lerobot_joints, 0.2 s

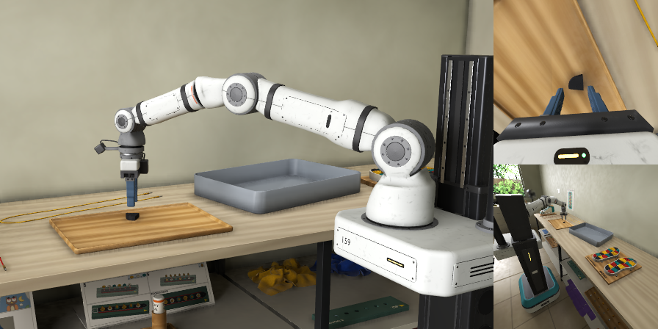R joints 59 70 39 0 70 -32, 452 -641 62, 1 0 -100, -44 -90 0, 46. Torso joints 507. Base. Camera 1008 998 492, -48 -86 -19, -87 49 1
{"j1.pos": 58.7, "j2.pos": 70.4, "j3.pos": 39.5, "j4.pos": 0.3, "j5.pos": 69.9, "j6.pos": -32.5, "grip.pos": 42, "t1.pos": 506.6, "forward.pos": 0.0, "left.pos": 0.0, "turn_left.pos": 0.0}

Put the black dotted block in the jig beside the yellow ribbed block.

{"j1.pos": 58.7, "j2.pos": 71.1, "j3.pos": 39.8, "j4.pos": 0.3, "j5.pos": 68.9, "j6.pos": -32.5, "grip.pos": 42, "t1.pos": 506.6, "forward.pos": 0.0, "left.pos": 0.0, "turn_left.pos": 0.0}
